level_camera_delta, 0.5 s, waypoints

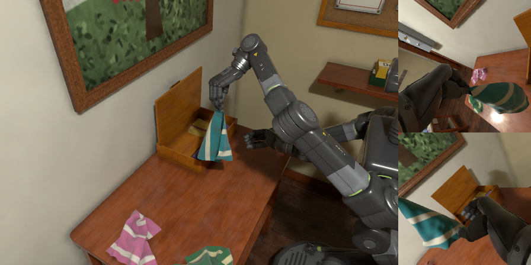R 197 736 871, -97 25 -6, -6 0 100, 33, tips 15 23 124, 21 71 126, 4 71 126, -12 71 121, -28 73 109. L 68 551 849, -4 96 -28, 96 12 25, 0, tips 13 -43 125, 19 -51 126, 4 -47 126, -12 -47 122, -28 -49 109. Camera 982, 0 62 78, 100 0 0

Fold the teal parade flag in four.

R502502489500507500501t500499500i500500500m500500500l500500500 L500503492515474503501t505475490i501516493m501507496r500500500l501500500
